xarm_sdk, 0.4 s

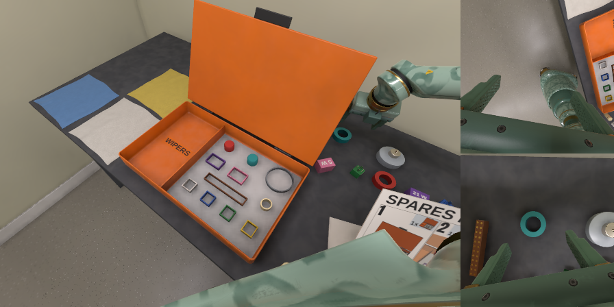R 457 -555 117, 26 -20 -95, -61 -79 0, 86. L 438 364 401, 0 0 -100, 0 -100 0, 110. Base. Head -17 54. Camera 118 -22 616, 56 -17 -81, -29 -96 0
right.set_servo_cartesian([456.9, -555.5, 117.4, -179.9, -19.0, -37.6])
right.set_gripper_position(665)
left.set_servo_cartesian([438.1, 364.0, 400.8, -180.0, 0.0, 0.0])
left.set_gripper_position(850)
base.move(0.0, 0.0, 0.0)
head.move(-17.1, 54.4)

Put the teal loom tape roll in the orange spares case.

right.set_servo_cartesian([478.7, -559.1, 64.8, -179.8, -19.7, -37.1])
right.set_gripper_position(641)
left.set_servo_cartesian([438.4, 364.2, 400.9, -180.0, 0.0, 0.0])
base.move(0.2, 0.1, 0.0)
head.move(-17.0, 54.4)
